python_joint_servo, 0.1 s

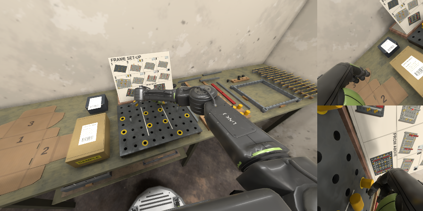R joints 83 4 -104 60 37 -90 52, 628 -123 902, -2 -70 -72, 100 -3 0, 22, tips 15 21 124, 15 72 125, 6 44 74, -10 40 66, -22 39 60. L joints 74 108 -34 121 104 -86 20, 303 431 1178, 0 0 -100, -100 0 0, 96, tips 15 12 123, 21 -106 124, 4 -106 125, -13 -107 122, -28 -104 102. Torso joints 419. Base. Head -10 45. Camera 102 -11 1390, 70 -13 -71, -18 -98 0
right.servo_j([1.448, 0.070, -1.812, 1.048, 0.653, -1.567, 0.899])
right.gripper.move(0.022)
right.move_thumb(0.015, 0.021, 0.124)
right.move_index(0.015, 0.072, 0.125)
right.move_middle(0.006, 0.044, 0.074)
right.move_ring(-0.010, 0.040, 0.066)
right.move_little(-0.022, 0.039, 0.060)
left.servo_j([1.290, 1.877, -0.596, 2.105, 1.814, -1.507, 0.347])
left.gripper.move(0.096)
left.move_thumb(0.015, 0.012, 0.123)
left.move_index(0.021, -0.106, 0.124)
left.move_middle(0.004, -0.106, 0.125)
left.move_ring(-0.013, -0.107, 0.122)
left.move_little(-0.028, -0.104, 0.102)
torso.move(0.419)
base.move(0.000, 0.000, 0.000)
head.move(-0.176, 0.784)

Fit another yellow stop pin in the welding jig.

right.servo_j([1.418, 0.059, -1.820, 1.017, 0.636, -1.543, 0.911])
right.move_middle(0.006, 0.043, 0.074)
right.move_little(-0.021, 0.039, 0.059)
head.move(-0.175, 0.784)
